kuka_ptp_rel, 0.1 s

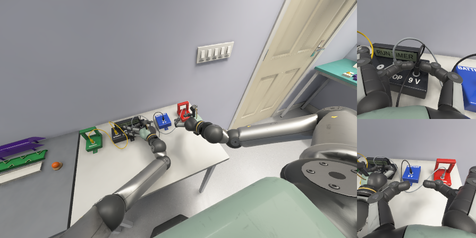R joints 55 73 -98 129 27 -41 155, 572 -238 968, 91 21 -37, 22 -98 -1, 24, tips 0 -22 129, 23 103 129, 0 20 130, -23 99 132. L joints 34 -11 -74 47 68 -30 116, 709 -27 872, 97 21 -12, 21 -98 -7, 10, tips 0 15 129, 23 -96 135, 0 -12 130, -23 -97 134. Torso joints 751. Base. Camera 128 -34 1477, 63 -27 -73, -39 -92 0

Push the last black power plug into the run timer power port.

R: GRIP(24.1)
L: PTP_REL {A1 -0.44, A2 0.47, A3 -0.30, A4 1.70, A5 0.98, A6 -0.34, A7 -1.24}
L: GRIP(19.8)
L: SET_thumb({thumb_x 0.0, thumb_y -1.5, thumb_z 0.1})
L: SET_index({index_x 0.0, index_y -0.8, index_z -0.9})
L: SET_middle({middle_x 0.0, middle_y 2.4, middle_z 1.1})
